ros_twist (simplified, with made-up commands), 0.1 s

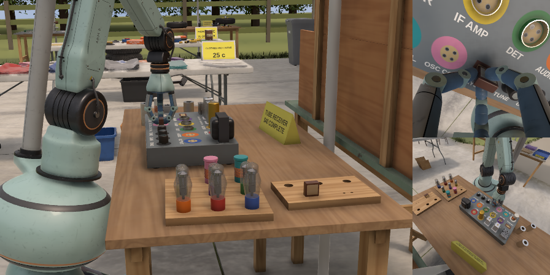R 282 165 94, -3 -2 -100, -40 -92 3, 14, tips 0 -14 145, 12 7 145, -13 8 145. Base. Camera -421 -1279 459, 50 83 -26, 85 -52 -2

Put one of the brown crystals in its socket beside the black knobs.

twist: {linear: {x: 0.000, y: 0.000, z: 0.000}, angular: {x: 0.00, y: 0.00, z: 0.00}}
gripper: {position: 0.000}
thumb: {thumb_x: 0.000, thumb_y: -0.040, thumb_z: 0.010}
index: {index_x: 0.070, index_y: 0.020, index_z: 0.020}
middle: {middle_x: -0.060, middle_y: 0.020, middle_z: 0.020}
cmd_vel: {linear: {x: 0.000, y: 0.000}, angular: {z: 0.00}}
